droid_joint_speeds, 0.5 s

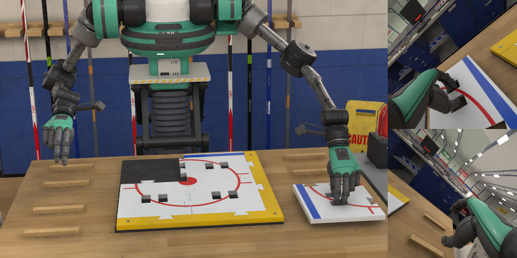R joints -6 35 -2 115 7 -38 25, 522 -312 152, 51 -8 -86, 86 4 50, 67, tips 15 6 124, 24 88 125, 6 88 125, -10 40 66, -21 39 59. L joints 41 46 -43 56 61 -37 -1, 602 434 37, 5 0 -100, -100 0 -5, 26, tips 15 -27 125, 24 -67 125, 6 -68 125, -10 -40 66, -21 -39 59. Torso joints 348. Base. Camera 1963 -50 785, -93 6 -36, 7 100 -2

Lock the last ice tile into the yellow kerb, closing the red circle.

[0.00, 0.00, 0.00, 0.00, 0.00, 0.00, 0.00, 0.29, 0.000, 0.000, 0.000, 0.000, 0.000, 0.000, 0.000, 0.000, 0.000, 0.000, 0.000, 0.000, 0.000, 0.000, 0.000, 0.00, -0.03, 0.00, -0.05, 0.01, 0.03, -0.03, 0.79, 0.000, -0.003, 0.000, 0.000, 0.010, 0.000, 0.000, 0.012, -0.001, 0.000, 0.000, 0.000, 0.000, 0.000, 0.000, 0.000, 0.000, 0.000, 0.000]
